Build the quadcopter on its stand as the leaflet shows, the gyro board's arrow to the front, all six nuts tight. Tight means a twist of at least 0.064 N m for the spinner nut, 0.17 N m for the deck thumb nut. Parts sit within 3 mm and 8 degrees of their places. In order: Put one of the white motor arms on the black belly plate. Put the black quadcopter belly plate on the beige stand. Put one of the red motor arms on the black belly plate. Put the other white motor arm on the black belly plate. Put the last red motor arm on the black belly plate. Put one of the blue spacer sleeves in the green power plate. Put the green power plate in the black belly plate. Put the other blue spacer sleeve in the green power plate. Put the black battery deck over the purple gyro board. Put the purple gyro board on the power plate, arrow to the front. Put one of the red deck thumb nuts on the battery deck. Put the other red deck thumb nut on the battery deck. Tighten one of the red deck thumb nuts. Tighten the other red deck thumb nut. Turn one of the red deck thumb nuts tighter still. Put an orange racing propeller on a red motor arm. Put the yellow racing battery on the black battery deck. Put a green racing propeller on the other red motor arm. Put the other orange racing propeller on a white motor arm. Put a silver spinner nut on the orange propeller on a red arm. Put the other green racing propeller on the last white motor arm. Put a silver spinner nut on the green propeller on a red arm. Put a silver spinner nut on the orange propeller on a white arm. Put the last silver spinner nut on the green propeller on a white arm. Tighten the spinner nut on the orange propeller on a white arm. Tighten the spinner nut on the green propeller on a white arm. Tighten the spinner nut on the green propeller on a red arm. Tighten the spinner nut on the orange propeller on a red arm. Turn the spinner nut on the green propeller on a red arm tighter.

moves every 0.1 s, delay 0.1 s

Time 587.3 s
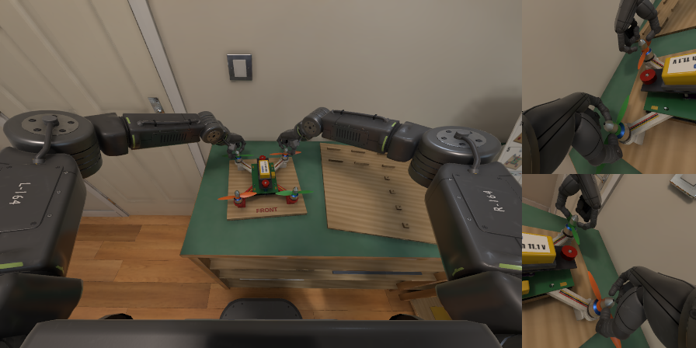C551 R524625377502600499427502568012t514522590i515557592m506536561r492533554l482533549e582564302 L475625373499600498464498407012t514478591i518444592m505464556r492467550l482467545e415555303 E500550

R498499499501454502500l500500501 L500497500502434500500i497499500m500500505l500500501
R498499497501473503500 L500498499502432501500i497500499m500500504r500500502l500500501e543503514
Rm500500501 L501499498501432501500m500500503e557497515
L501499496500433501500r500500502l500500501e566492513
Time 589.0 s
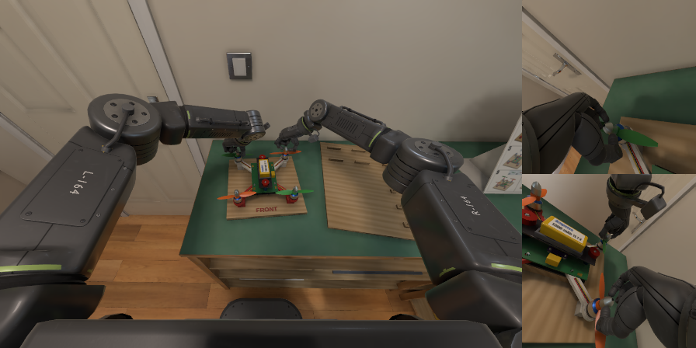C551 R523624377500600500406500534007t514525591i515553592m506536562r491533555l482533550e576570304 L475624372500600500577500436012t514478591i514443591m505464562r492466556l482467550e441552309 E500550

R499499499500502500500t500497500i500495500
R499499498500505500500t500499499i500498499e501496500
R500499498500522500500t501505497i501495497m500500498r500501499l501500499e515488495
R501499498500542499500t502511495i502492494m500500497r500500497l501500498
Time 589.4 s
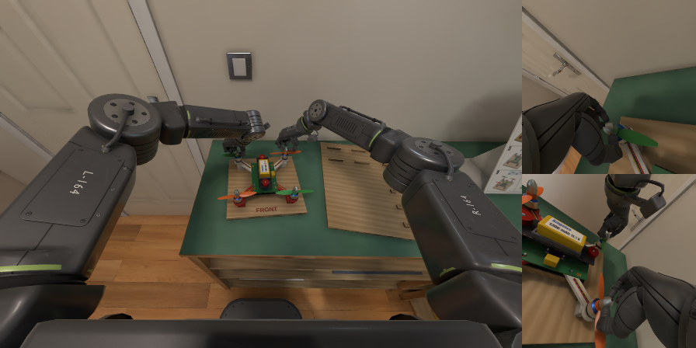C551 R523624377500600500408501539007t514524590i515550592m506536562r491533555l482533550e578568303 L475625372500600500577500436012t514478591i514443591m505464562r492466556l482467550e442552308 E500550

R501499497501553500500t502512495i502491494
R500499496501555501500t502512495i502489494m500500497r500500498l501500498
R499499496501557501500m500500497r500500498l501500498
R499499497501559501500r500500498
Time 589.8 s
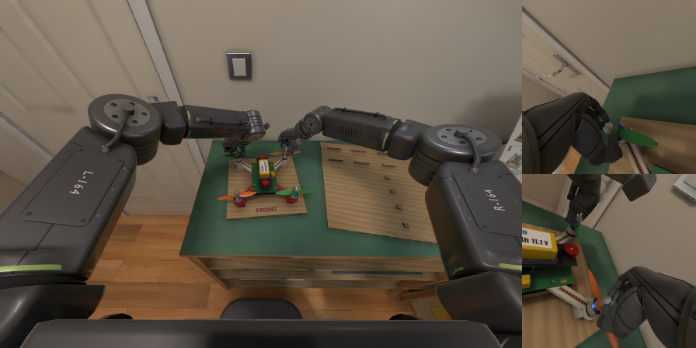C551 R524624376501600499454502589004t515527590i515551591m506536558r491533552l483533547e582557302 L475625372500600500577500437012t514478591i514443591m505464562r492466556l482467550e441552308 E500550

R498499497501562500500m500500497r500500498l500500498
R498499497501562500500t501509496i502489495
R498499498501548500500t500504498i501495498m500500499
Rt500499500i500501500m500500502r500500501l500500501
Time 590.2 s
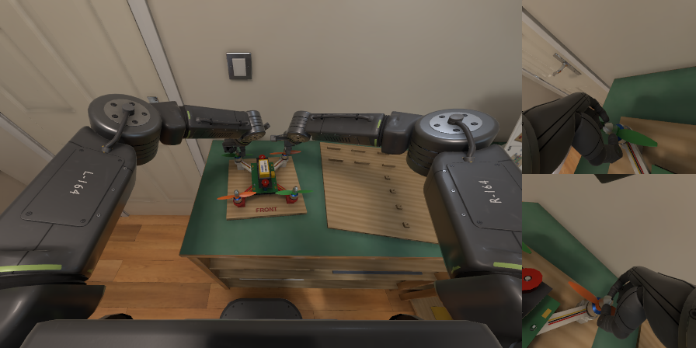C551 R524624376499600499516501599004t514527590i515551592m506536555r492533550l482533545e574556305 L475624372500600500577500437012t514478591i514443591m505464562r492466556l482467550e441552309 E500550

R498499499501495499500
R499499499500466499500t501498500i500502500e517500494 Le501502500
R500500499500447499500t500497500i499502499
R501499499500438500500t500496500i500503499
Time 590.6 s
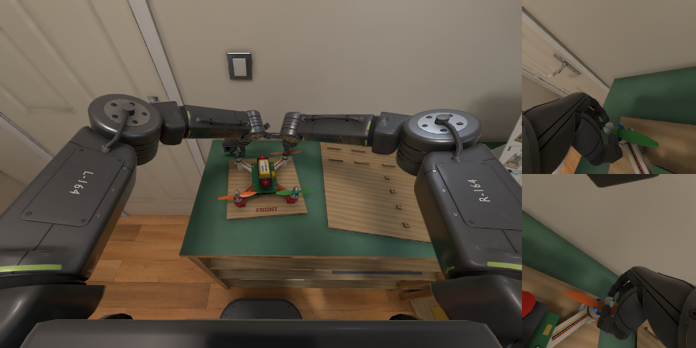C551 R524624376500600499507501600007t514525590i515552592m506536557r492533551l482533546e578556304 L475624372500600500577500436012t514478591i514443591m505464562r492466556l482467550e442552309 E500550

R500499500501438501500t500498500i500503500
R500498501501441501500
R499497502501442501500m500500501r500500501l501500501
R499498501501440501500i500501500m500500503r500500502
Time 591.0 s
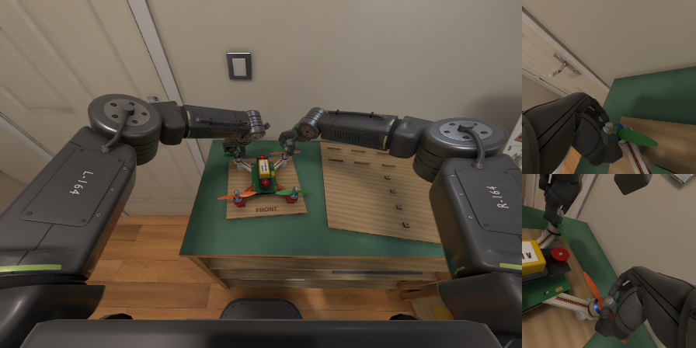C551 R524624376502600499439502579011t514522590i515556591m506536558r492533551l482533546e582562302 L475624372500600500577500436012t514478591i514443591m505464562r492466556l482467550e441552309 E500550

R498499499501447502500m500500504r500501503l500500502
R498499498501465503500l500500502
Rr500500502
R499499498l500500501
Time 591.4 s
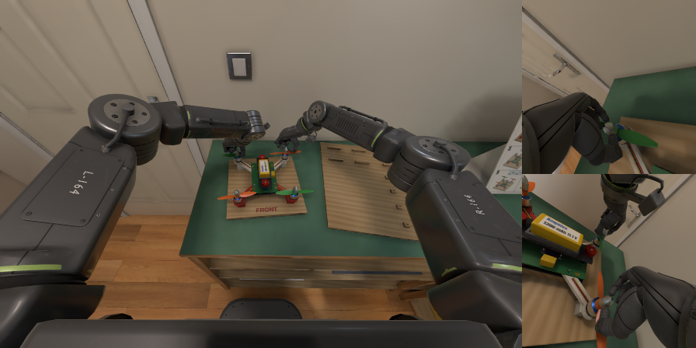C551 R523624377500600500406500535011t514522590i515556591m506536561r492534554l482533548e576569304 L475625372500600500577500436012t514478591i514443591m505464562r492466556l482467550e441552308 E500550

Rm500500501r500500501l500500501
hold
Rt500504500i500495500
R499499498500501499500
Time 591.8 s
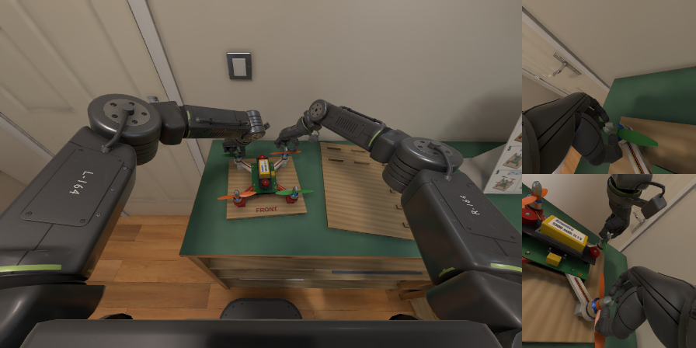C551 R523624377500600500406500533010t514523590i515556591m506536562r492534555l482533550e576570304 L475624372500600500577500436012t514478591i514443591m505464562r492466556l482467550e441552309 E500550

R499499497
R500499497500502500500t500500501i501495500
Rt500498500
R500499498500502500500t500499499i500499499
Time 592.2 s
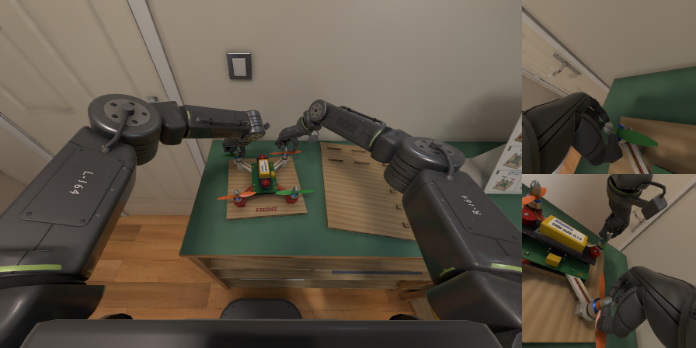C551 R523624376500600500406500535007t514524590i515551592m506536562r492534555l482533550e577569304 L475624372500600500577500436012t514478591i514443591m505464562r492466556l482467550e441552309 E500550

R500499498500511500500t501505498i501495497m500500498r500500498l500500499e505495500
R501499498500531499500t501510496i501491494m500500497l501500498
R501499498500547500500t501511495i502490494r500500497
R501499497501555501500t501511495i502488494m500500497l501501498e511464498 Le502502500
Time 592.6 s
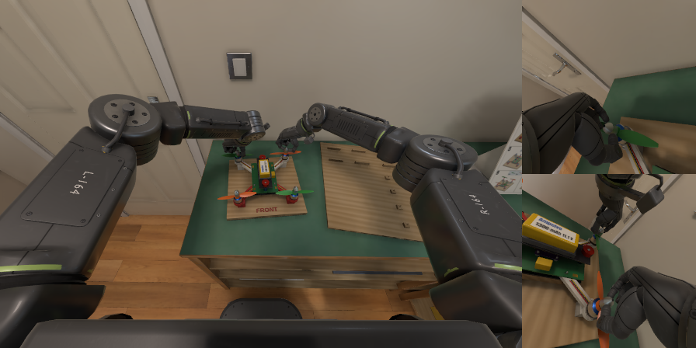C551 R524625376502600499421502561005t515526590i515551591m506536560r492534553l482533548e581565302 L475625372500600500577500436012t514478591i514443591m505464562r492466556l482467550e441552308 E500550

R500499497501556501500m500500497r500500498l500500498e503473501
R500499496500558501500r500500498l500500498
R500500497500560501500m500500497r500500498l500500498
R499500497501562500500t501510496r500500498
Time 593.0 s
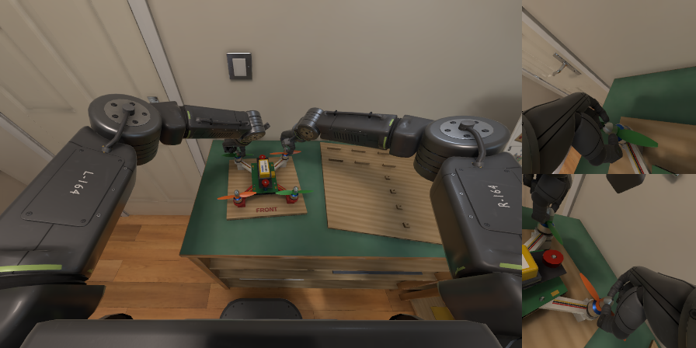C551 R524624376500600498478502598004t514527589i515551592m506536557r492534551l482533546e581557303 L475625372500600500577500437012t514478591i514443591m505464562r492466556l482467550e441552308 E500550

R499499497502558499500t501507497i502491495e466501512
R499499497502540499500t500502499i501497499m500500501r500500501
R499499498501515499500t500499500i500501500m500500502l500500501
R499500499500482500500t500498500
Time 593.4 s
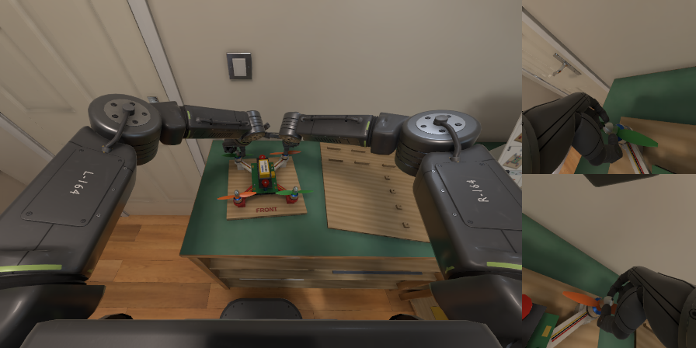C551 R524624376500600500527500596005t514526589i515552592m506536557r492534551l482533545e573557305 L475625372500600500577500436012t514478591i514443591m505464562r492466556l482467550e442552308 E500550

R499500499500457500500t500497500i499502500e522500493 Le502502500
R500500499500443500500t500497501i500502500
R500498499501438500500t500498500i500503499
R500498500501439501500i500503499
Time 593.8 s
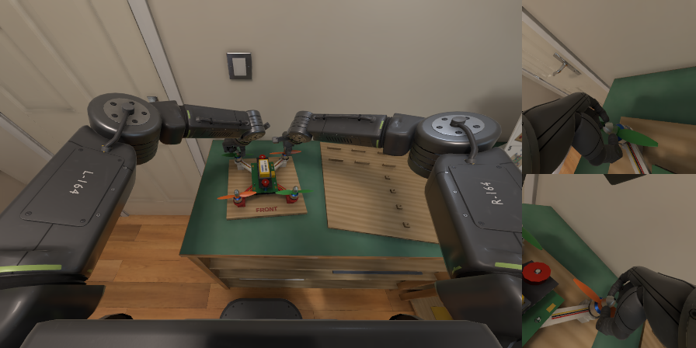C551 R523625376501600498462502593010t514523590i515555591m506536557r492534551l482533546e581557303 L475624372500600500577500436012t514478591i514443591m505464562r492466556l482467550e441552309 E500550

R499497501501442501500
R499498502501442501500m500500502r500500501l500500501
R499498501501440502500t500499501m500500503r500500502
R498499498501454503500m500500504l500500502
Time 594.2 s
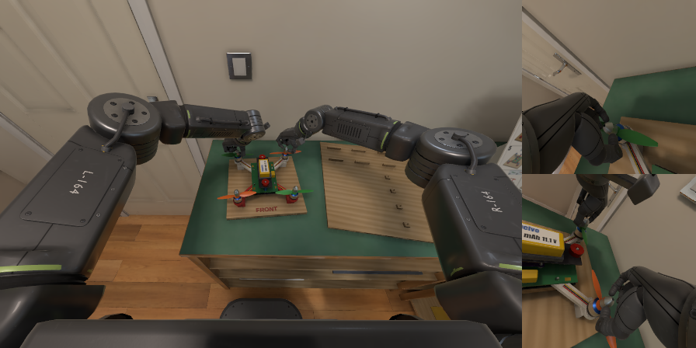C551 R524624377502600499416503554011t514523590i515557591m506536559r492534552l482533547e580566303 L475624372500600500577500436012t514478591i514443591m505464562r492466556l482467550e441552309 E500550

R498499497501473503500r500500502
Rr500500502
Rm499500501l500500501
Rl500500501
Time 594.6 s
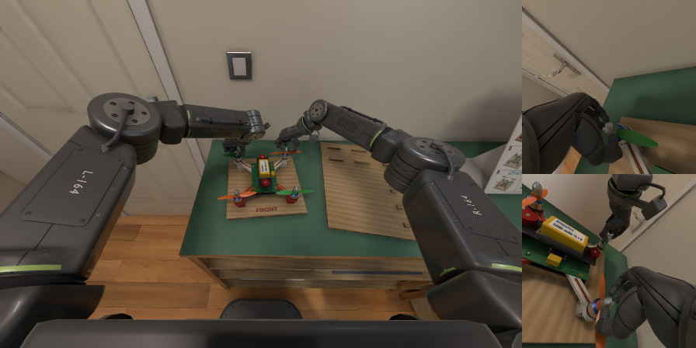C551 R523624376500600500406500533012t514522590i515557591m506536562r492534554l482533548e576569304 L475624372500600500577500436012t514478591i514443591m505464562r492466556l482467550e441552309 E500550

Rt500502500i500499500r500500501l501499502
R500500499500501499500t500505500i500496500
hold
R499499499500502499500i500496500
R499499499500502500500t500497500i500496500
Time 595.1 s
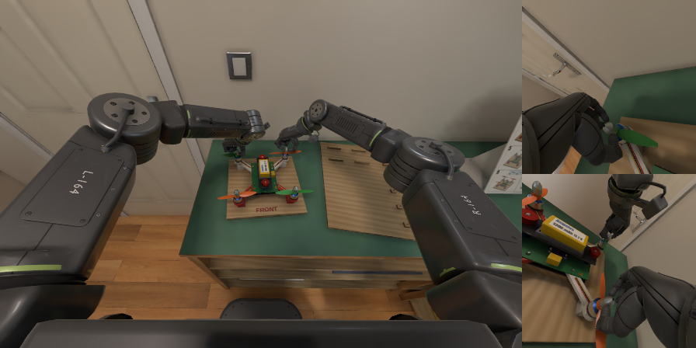C551 R523624376500600500406500534007t514525591i515554591m505536562r492533555l483532550e576569304 L475624372500600500577500436012t514478591i514443591m505464562r492466556l482467550e441552308 E500550

R499499499500502500500i500495501
R500499498500503500500
R500499498500518500500t501504498i501497498e512491496
R501499498500538499500t501509497i502494495m500500498r500500498l500500498
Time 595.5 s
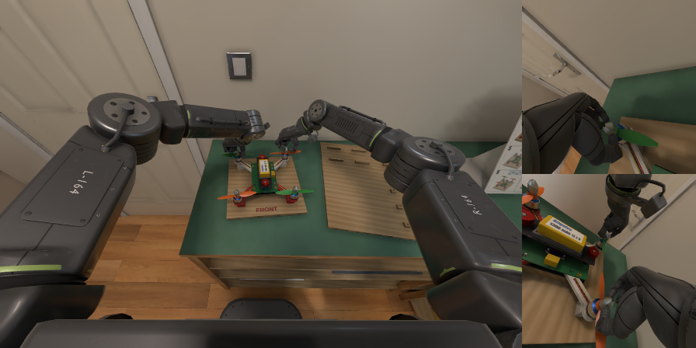C551 R524624376501600500409501541007t514523590i515550592m505536562r492533556l483532550e578568303 L475624372500600500577500436012t514478591i514443591m505464562r492466556l482467550e442552308 E500550

R501499498500551500500t501512495i502491493m501500497
R501499496501555501500i501490495r500500497
R500499496501556501500t502511496i502489495m500500497l501500498e499477501 Le502501500
R499499497501558501500i502489495m500500497r500500498
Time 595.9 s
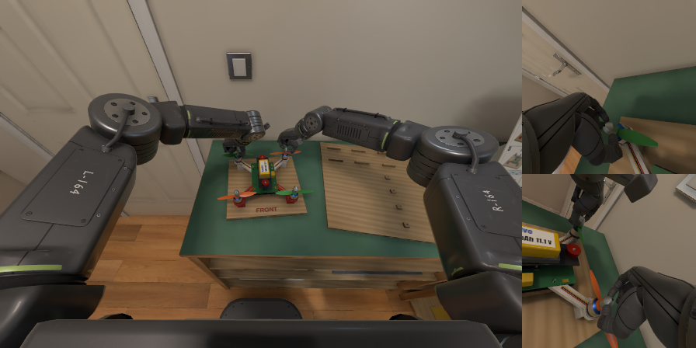C551 R524625376501600499451502587004t514527590i515551591m506536559r492533553l483532548e583558302 L475625372500600500577500436012t514478591i514443591m505464562r492466556l482467550e442552309 E500550

R499499497501561500500r500500498l501500498
R499499497501561500500m500500498
R499499498502549499500t501505498i502494497m500500499e471502510
Rt499500500i502500500m500500501r500500501l500500501
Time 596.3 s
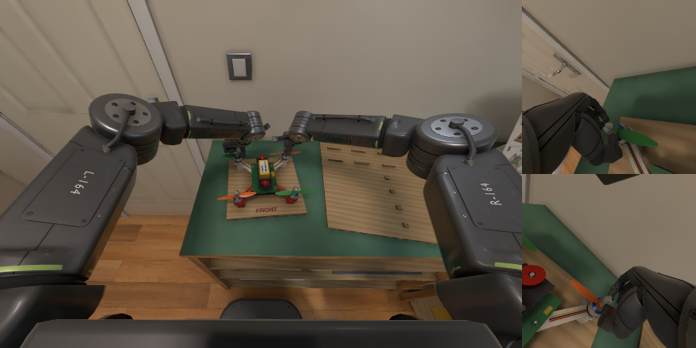C551 R524625376499600498511502599004t514527590i515551592m505536556r492533551l483532546e575558305 L475625372500600500577500437012t514478591i514443591m505464562r492466556l482467550e442552309 E500550

R499500498501498499500t499499500i502501500
R499500499500469499500t500498500i501502500
R500500499499450500500t500497500i500502499e524501492
R500499499500441500500t500496500i500503500
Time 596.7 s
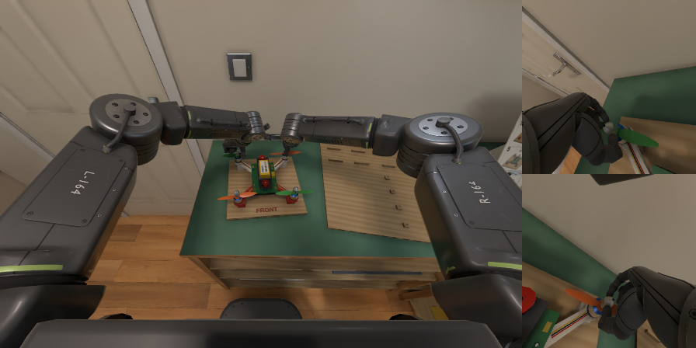C551 R524625376501600499496501600007t513525590i517553592m505536557r492533552l483532547e579558304 L475625372500600500577500436012t514478591i514443591m505464562r492466556l482467550e442552309 E500550

R500498500500439501500t500498500i500503500
R499498500501441501500
R499498501501442501500t501500500i499502500m500500503r500500501l500500501
R499498501501440501500i498501500m500500504r500500502l500500502
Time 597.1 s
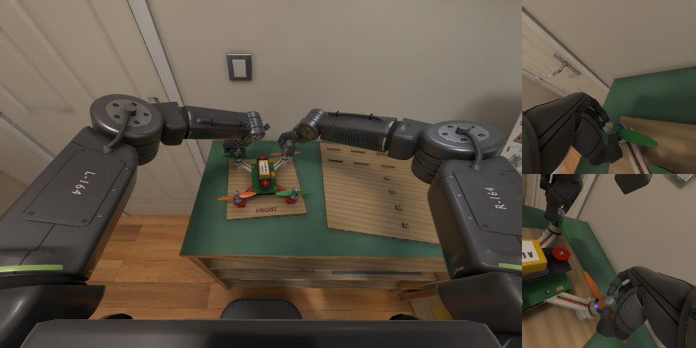C551 R524625376502600498438503579011t513522590i517556592m505536557r492533552l483532547e582563302 L475625372500600500577500436012t514478591i514443591m505464562r492466556l482467550e442552309 E500550

R498499500501447503500r499500503l500500502
R497499498501466503500m500501502r499500502
Ri499500500m500501502l500500501
Rr500501501
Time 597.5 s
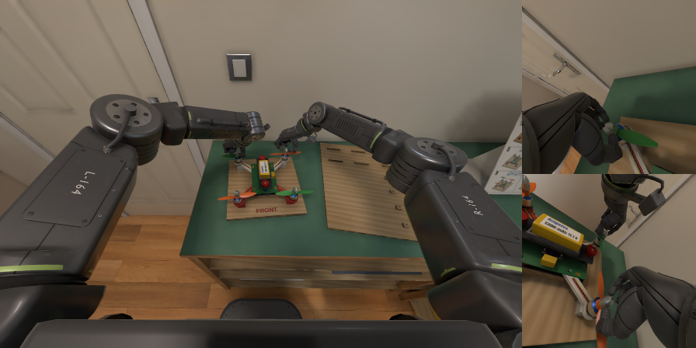C551 R523625376500600500406500534012t514522590i515556592m505537562r491533555l482532549e576570303 L475625372500600500577500436012t514478591i514443591m505464562r492466556l482467550e442552308 E500550

R500498498500499500500m500500501
hold
hold
hold
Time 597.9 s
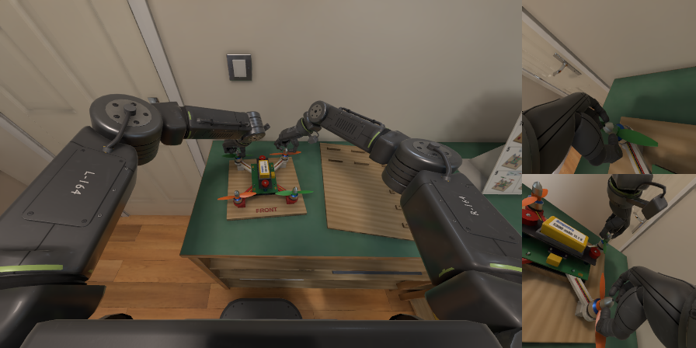C551 R523625376500600500406500533012t514522590i514556592m505537563r492534556l482532550e576570304 L475625372500600500577500436012t514478591i514443591m505464562r492466556l482467550e442552309 E500550

R500499498500501500500t501504500i501495500
R500499498
R500499498500502500500i501495500
Rt500503500i500495500
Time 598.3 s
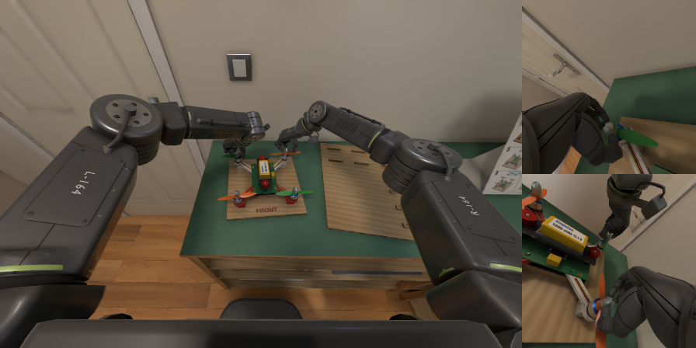C551 R523625376500600500406500534006t514525590i515552592m505537563r492534556l482532550e576570304 L475625372500600500577500436012t514478591i514443591m505464562r492466556l482467550e442552309 E500550

R500499499500502500500t500498500i500499500
R500500499500505499500t500502499i500496498m500500499r500500499
R500500499500521499500t501507496i502492495m500500497r500500497l500501498
R501499499500539499500t501511495i502489494l501500498e520479495
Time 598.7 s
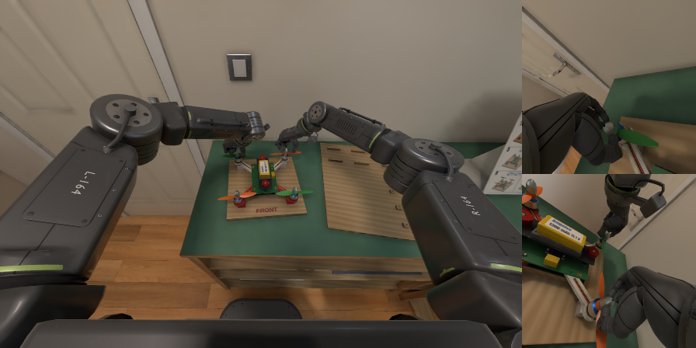C551 R524625377501600499410501543005t514526590i515550591m505537561r492534555l482533549e578569303 L475625372500600500577500436012t514478591i514443591m505464562r492466556l482467550e442552309 E500550

R501499497501550500500m500500497l501500498
R500499496501554501500t501512495i502489494m500500497r500500498l501500498
R500499496500555501500i502488494r500500498
R499499496500556501500m500500497r500500498l500500498
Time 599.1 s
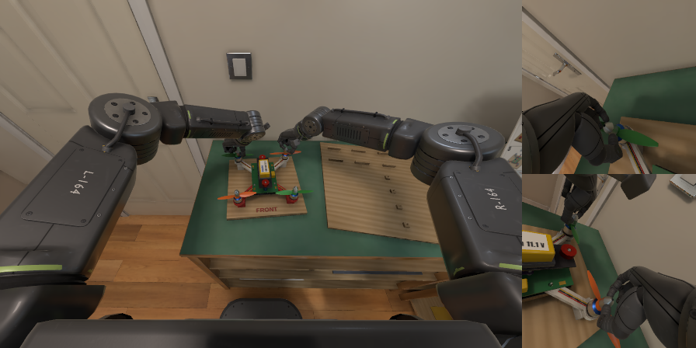C551 R524625376501600499452502587005t514527590i517551592m505537558r492534552l483533547e582557302 L475625372500600500577500437012t514478591i514443591m505464562r492466556l482467550e442552308 E500550

R499500497501557500500r500500498l500500498e476487509
R499499497502556500500t501509496i502490494
R499499498502540500500t500503499i501496498m500500501r500501500l501500500
R499499498501519500500t500499500i501500500r500500501l500500501
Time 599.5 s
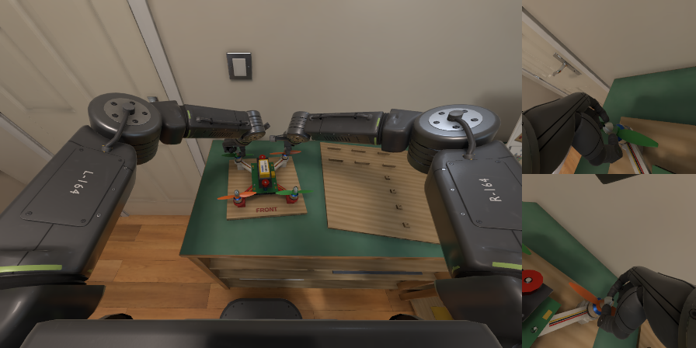C551 R524624376499600500512500599004t514527590i515551592m506537556r492534550l482533545e575554305 L475624372500600500577500437012t514478591i514443591m505464562r492466556l482467550e442552308 E500550

R499499498500489499500i500501500
R499500499499465499500t500498500i500502500l500500501
R500500499499449500500t500497500i500502499e521503492
R500499500500444500500t500496500i500504499
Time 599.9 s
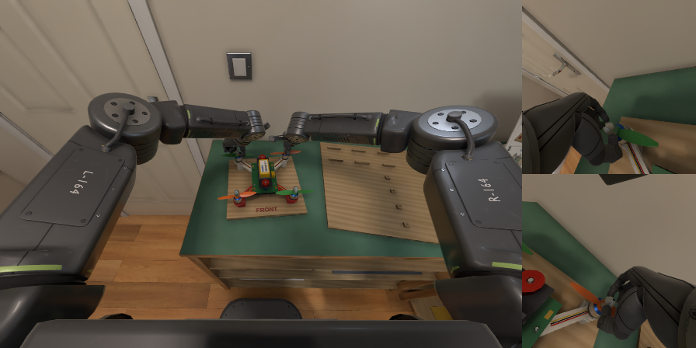C551 R524625376501600498475502597009t514524590i515554592m506537557r492534551l482533546e579555304 L475624372500600500577500436012t514478591i514443591m505464562r492466556l482467550e442552309 E500550

R500498500501443501500t500498500
R499498501501443501500m500500501
R500498501501443501500i499501500m500500503r500500502l500500501
R499499500501443502500m500500504l500500502
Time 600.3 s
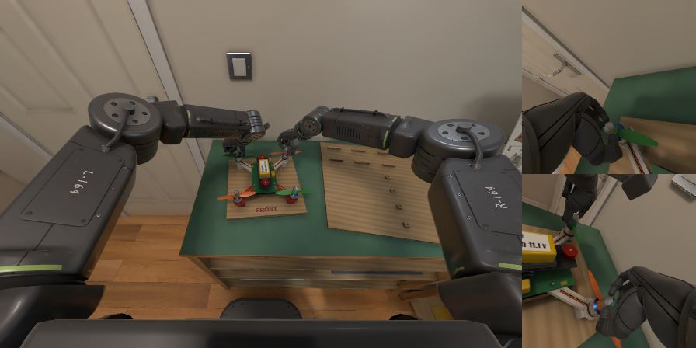C551 R524624377503600499425503567012t514522590i515556591m506537558r492534552l482533546e581562303 L475624372500600500577500436012t514478591i514443591m505464562r492466556l482467550e441552309 E500550

R498499498501457503500m500500504l500500503
R497499497501475503500r500500502
hold
Rr500500502l500500501
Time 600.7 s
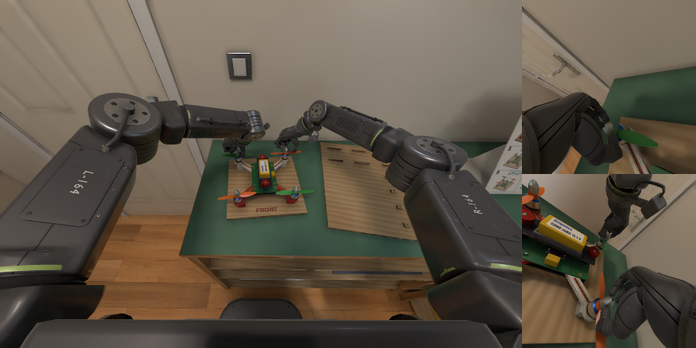C551 R523624376500600500406500534012t514522590i514557591m505537562r492534554l482533549e576569304 L475625372500600500577500436012t514478591i514443591m505464562r492466556l482467550e442552308 E500550

hold
Rt501501500i500499500 Lt500498500i500501500
R500500499500501499500t501504500i501495500 Lt501495500i501505500
L499499499500501500500
R500499499500502499500t500504500i500495500 Li500505500
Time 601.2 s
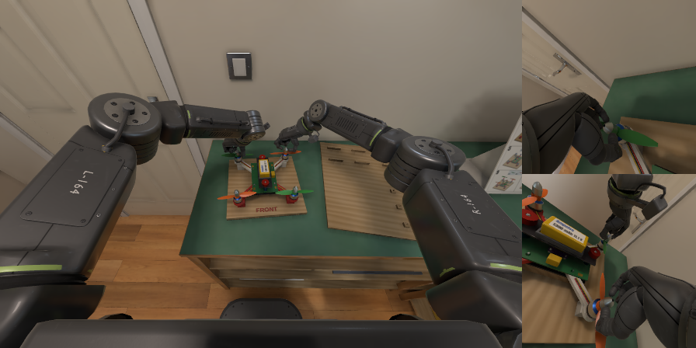C551 R523624376500600500406500534009t514524590i515554592m506537562r492534555l482533550e576569304 L475624372500600500577500436008t514475591i515446592m505464562r492466556l482467550e442552308 E500550

Rt500498500i500495500 L499499499500502500500t500503500i500505500
R500499498500502500500t500499500i500499500 Lt500502499i500501499
R500499498500503500500t500504498i501495497m500500499r500500499l500500499 L499499499500503500500t500496497i501505497m500499499r500500499l500500499
R501499499500517499500t501510496i502492495m500500497r500500497l501500498 L500499499500519500500t501490496i502508495m500500497r500500497l500500498
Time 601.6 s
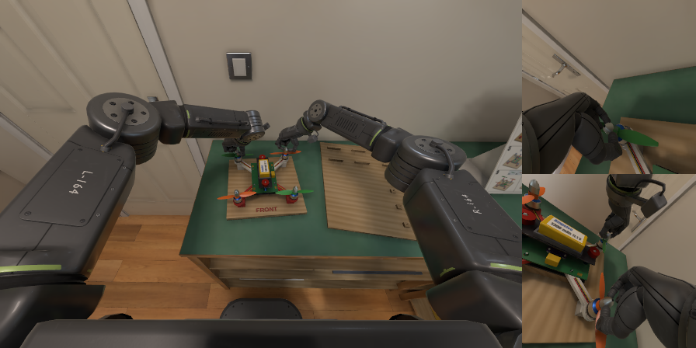C551 R523624376500600500407500536008t514524590i515551592m506537562r492534555l482533550e577568304 L475624372500600500576500435007t515477591i515449591m505464562r492466556l482467550e441552308 E500550

R501499499500535499500t501512495i502490494e516479496 L500499499500540500500t501488495i502510495
R500499498500548500500t501510496m500500497l501500498 L499499499500556500500m500500497l500500498
R500499497501552501500t502512495i502489494m500500497r500500498l500500498 L499499499500562499500t501489495i502511494m500500497r500500498l500500498
R499500496501553501500r500500498 L499499499500564499500t501488495r500500498
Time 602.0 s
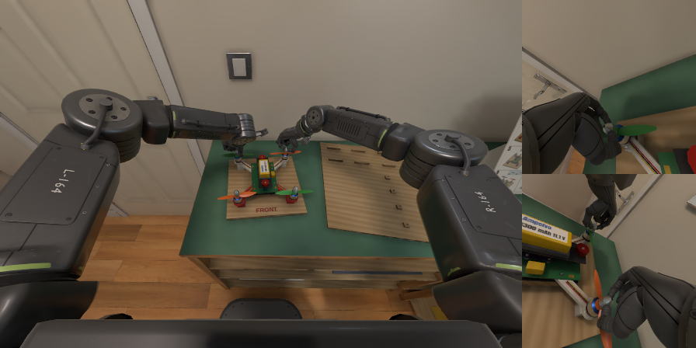C551 R524625377502600499429502570005t513526590i515550591m506537558r492534553l483533547e582559303 L475625373499600500538500408005t515474590i516450591m505464559r492466553l482467547e428549306 E500550

R499500496501554501500m500500497r500500498l500500498 L499499499500564499500i501512494m500500497r500500498l501500498e464500489
R499500497501552501500 L499499499500562499500r500500498
R499499497501549500500i500488494m500500498r500500498l500501498e476492508 L499499499501557499500
R499499497501542500500t502508497i500491496l500500499 L499499500501553499500m500500498r500500498l500500498
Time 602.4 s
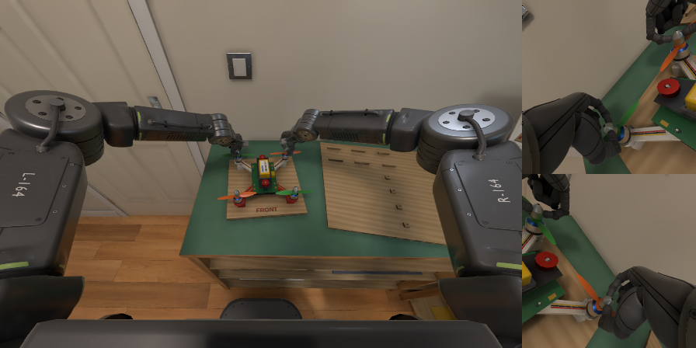C551 R524624376500600499484501599004t513527590i517551591m506537555r492533550l482533545e577552304 L476624373499600498465498407004t515473590i517450592m505464555r492466550l483467545e417549303 E500550

R498499498501528499500t500502499i500497499m500500501r500500501l500500501e483500505 L499499501501553499500e489550497
R499500499500512499500t499500500i501500500 L499499501501554499500t501491496i501511494
R499500499500488500500t500498500i501501500r500500501 L499500500501541498500t500496498i500504498l500500501
R499501499500467500500t500497500i501502499e515502495 L499500499t499500500i500499500m500500501r500500501
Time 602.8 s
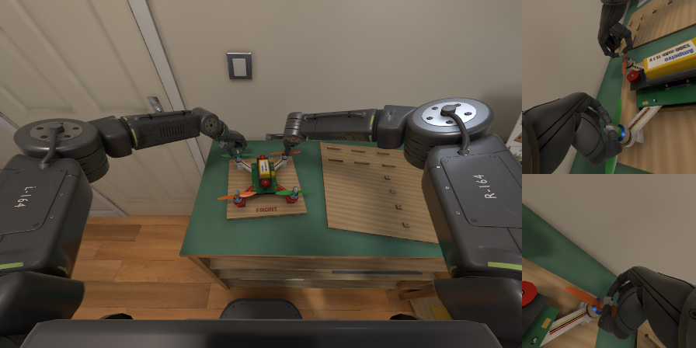C551 R524625376500600499514501599005t513527590i516551592m506537556r492533551l482533546e575552305 L476625373498600500416498445004t516474591i516450592m505464554r492466549l482467544e416564303 E500550

R500500499500454500500t500497500i501503499 L499500499500493499500t499501500i501498500
R500499499500451500500t500497500i501503499 L498500499500469500500t499502500i501498500
R500498500500451500500t500499500i500503500m500500501r500500501 L499499498500453500500t499503500i500498500
R500498500501453501500t500499500i498502500m500500503r500500502l500500501 L500499496500448499500t499504500i500496500e497478500
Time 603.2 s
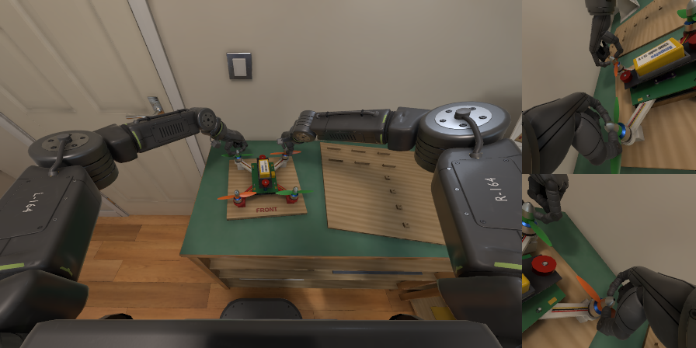C551 R524625376501600498456502590011t513523590i517555591m506537556r492533551l482533546e581554303 L475625373498600499428498431008t515476590i516447592m505464555r492466550l482467545e414560302 E500550

R500498500501453501500t501499501i498501501m500500505r500500503l500499502 L500499496501447499500t499502500
R500499500501451501500i498501501r499501503 L500499498501443499500t500501500
R499499500500449501500m500500503l500499502 L500498500502438500500
R499500499500461502500r500500502 L500498500501434500500i499499500m500500504r500500502l500500501e536498513
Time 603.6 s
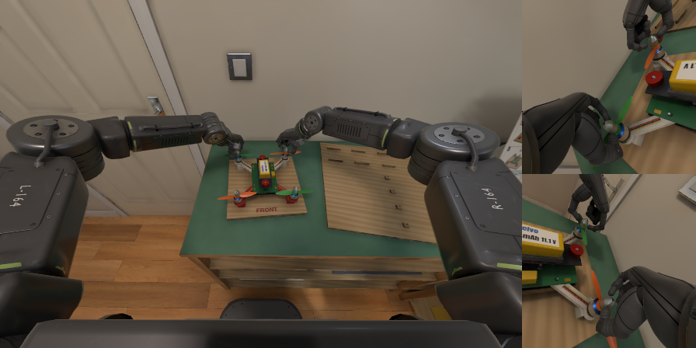C551 R524625377502600499418502558012t514522591i515556592m506537561r492534554l482532548e579565303 L475625373499600498477498403012t515478590i516444592m505464555r492466550l482467545e417557303 E500550

R499500498501478502500m500500501 L501498499501433500500m500500505l500501502e549497516
R500499497501492501500r500500501l501501501 L501498498501433501500i498500500m500500505l500502502e560490515
L501498496500436502500m500500504r500500502l500501502e567487512
R500498498l500501501 L501498496500453502500t499500500e555488507
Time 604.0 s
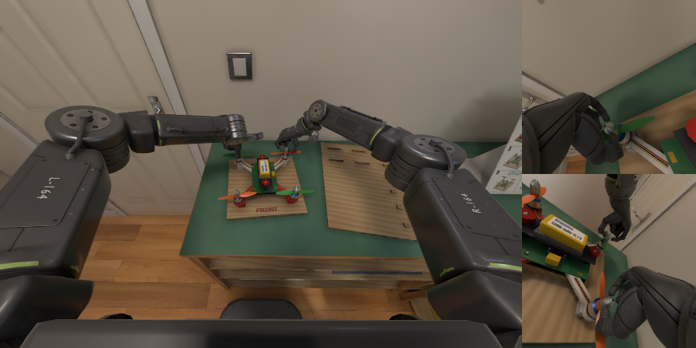C551 R524625376500600500406500534012t514522591i515557592m506537562r492534555l482532549e576568304 L475625372501600499553499415012t515478591i515443592m505464560r492466552l482468547e434553308 E500550

Lr500500502l501500501
Rm500500501 L500498498500490501500l501500501
Lr500500502l500500501
hold
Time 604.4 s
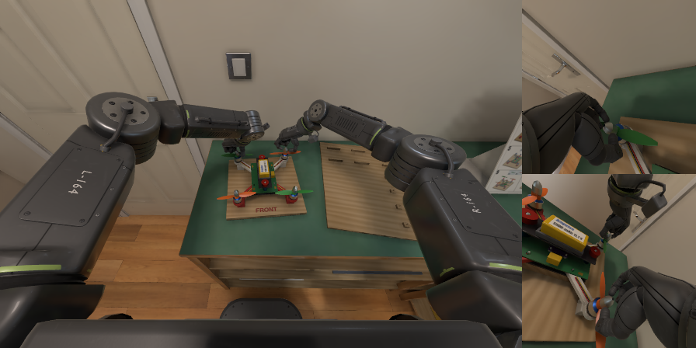C551 R523624376500600500406500534012t514522591i515557592m506537562r492534556l482533550e576568304 L475625372500600500577500436012t514478590i514444592m505464562r492466554l483468548e442551308 E500550

Rt501502500i500497500 Ll500500501
Rt500505500i500495500
R500499498500501500500t500505500i500495500 L500499499l500499501
Ri500495500
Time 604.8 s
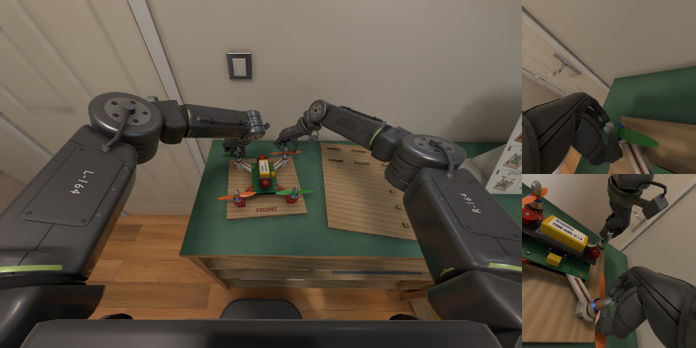C551 R523624376501600500406501534008t514525591i515553592m506537563r492534556l482533550e576568304 L475625372500600500577500437012t514478590i514444592m505464562r492466555l482468549e442552309 E500550

R500499498500502500500t500497500i501495500
Rt500500498i500497498
R500500499500504500500t501505497i501494496m500500498r500500498l500500498
R500500499500520500500t501511495i502490493m500500497l501500498e511488496
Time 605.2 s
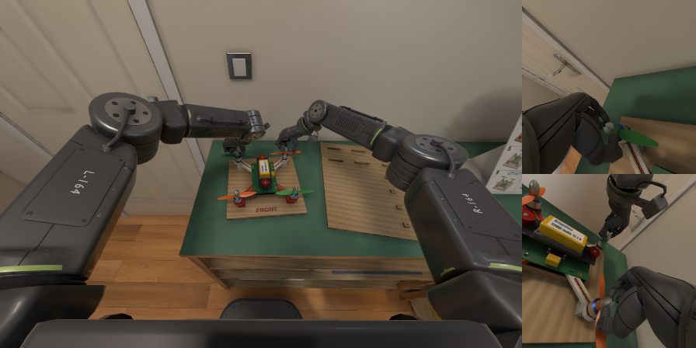C551 R523624376501600500407501536007t514524590i515551592m506537563r492534556l482533550e577568304 L475625372500600499577500437012t514478590i514444592m505464562r492466555l482467550e442552308 E500550

R501499498500539499500t501511496i502489494r500500497
R501499497500551500500t501512495i502488494m500500497l501501498
R501499497501553501500m500500497r500500498
R500500496501554501500t501511495r500500498l500500498e494471502
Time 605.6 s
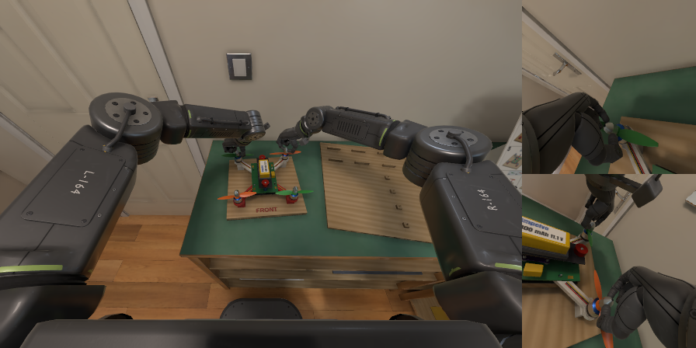C551 R524625377502600499432502573005t515526590i515550592m506537559r492534553l482534547e581557303 L475625372500600499577500437012t514478590i514444592m505464562r492466555l482467550e442552309 E500550

R499500496500557501500m500500497r500500498l500500498e484483506
R499500497501561500500
R499499497501564500500m500500497r500500498l500500498
R499499497502557499500t501506497i502492496m500500499r500500499l500500499
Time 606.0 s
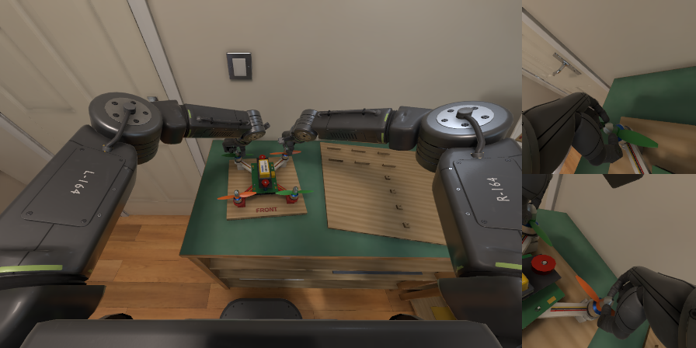C551 R524625376500600498494502600005t515527590i515551592m506537556r492534551l482534545e575552304 L475625372500600499577500437012t514478590i514444592m505464562r492466555l482467550e442552308 E500550

R499499498501537499500t500501500i500499500m500500501r500500501l500500501
R498499498501508499500t500499500i500501500m500500502e490501503
R499500499500476500500t500498500i499502500
R500500499500453500500t500498500i499502500e526499492
